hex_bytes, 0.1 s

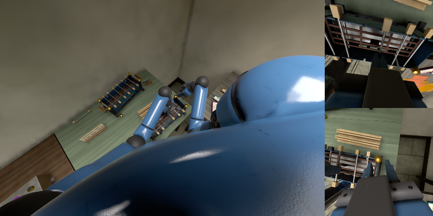R 133 694 458, -44 86 23, 48 1 88, 37. L 41 736 316, 12 98 -13, 74 0 67, 4. Base. Camera 890, 0 90 43, 100 0 0

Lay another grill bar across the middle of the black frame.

8008008008008008009AA7FB80F82A7FE8007F2FF5800800800
